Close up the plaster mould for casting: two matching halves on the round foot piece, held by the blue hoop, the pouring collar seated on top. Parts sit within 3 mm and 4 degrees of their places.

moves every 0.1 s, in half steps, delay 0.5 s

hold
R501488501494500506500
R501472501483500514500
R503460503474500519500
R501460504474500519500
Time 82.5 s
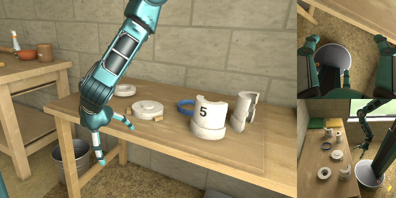C523 R465591386520592532581502442148t500416653i573542653m427542653e496481374

R501470504480500514500
R500486500
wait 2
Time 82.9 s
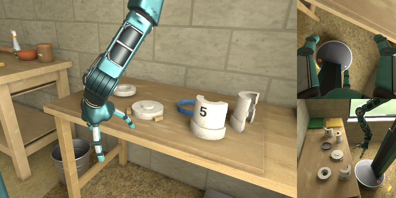C523 R465589386516595527581503442148t500416653i573542653m427542653e497477378

hold
B503500494
B511500482
B518500472
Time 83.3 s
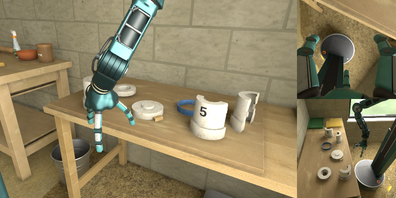C523 R465583386507599513581502441148t500416653i573542653m427542653e499467387

B517500474
B508500485
B502500496
B501500499
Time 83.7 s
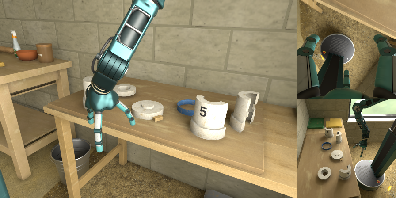C523 R466582386508599513580502440148t500416653i573542653m427542653e500467387

B502500497
B503500495
B504500493
B505500492
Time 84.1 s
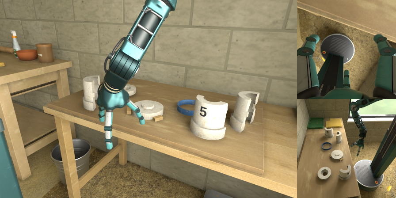C523 R473583390508599512576502436148t500416653i573542653m427542653e507467388

B506500490
B507500489
B507500488
B508500487
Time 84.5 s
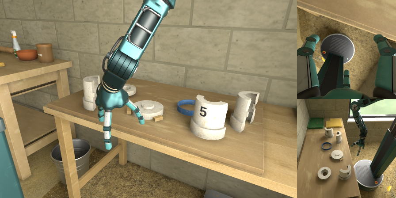C523 R473582389509599513576502435148t500416653i573542653m427542653e507467388

B509500486
B510500485
B510500484
B510500483
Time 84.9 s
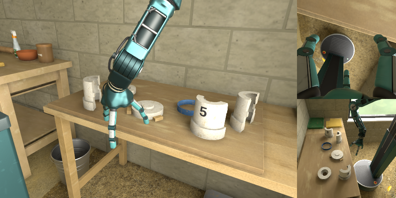C523 R477583391509599512574502433148t500416653i573542653m427542653e510467388

B510500482
B511500482
B511500482
B511500482
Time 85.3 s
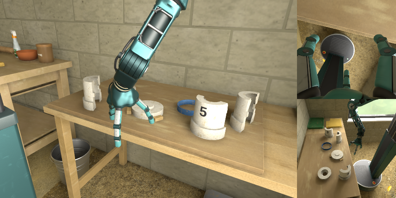C523 R481583392509599512571502430148t500416653i573542653m427542653e515467388

B511500482
B511500483
B511500483
B510500483
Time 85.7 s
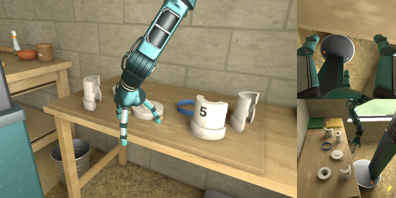C523 R487582393510599512567502426148t500416653i573542653m427542653e520467388

B510500483
B510500485
B509500485
B508500486
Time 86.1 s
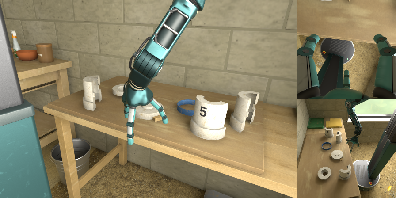C523 R493583395510599511563502423148t500416653i573542653m427542653e525467387

B508500487
B508500489
B507500490
B506500491
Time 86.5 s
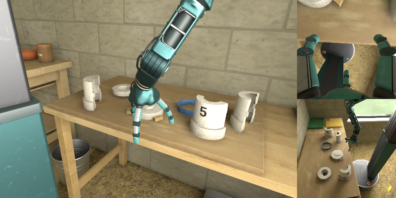C523 R498583396511599510560502420148t500416653i573542653m427542653e530467386

B505500492
B504500494
B503500495
hold
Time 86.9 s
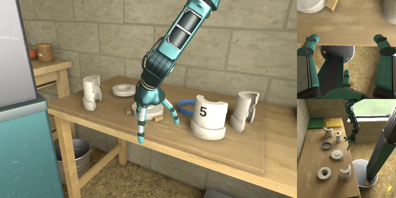C523 R502583396511599510556502417148t500416653i573542653m427542653e534467386

B501500498
hold
hold
hold
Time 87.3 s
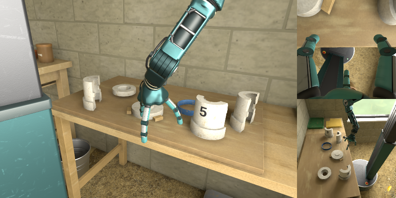C523 R505583396511599510555502416148t500416653i573542653m427542653e537467385

hold
hold
hold
hold
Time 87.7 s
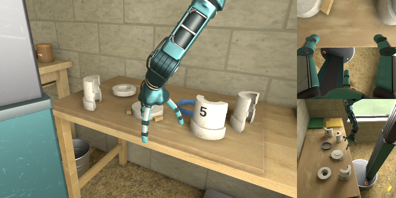C523 R505583396512599510554502416148t500416653i573542653m427542653e537467385

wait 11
R478496494503502500500t500505500i495497500m505497500
R454490489506502503500t500511500i491495500m509495500
R428484483510504504500t500511500i490494500m510494500
R414478482513506505500t500509500i491495500m509495500
R406474488513506505500t500506500i491495500m509495500
R404472498511506506500t500505500i491495500m509495500
R404470506511506506500t500506500i491495500m509495500
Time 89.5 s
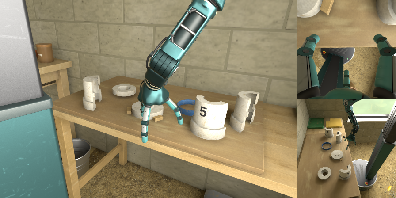C523 R504582396512599510554503416148t500417653i572541653m428541653e537468384

R409470509511506506500t500507500i491495500m509495500
R423474507507504504500t500508500i490494500m510494500
R442478506506502503500t500508500i490494500m510494500
R449480504506502503500t500508500i490494500m510494500e469524535
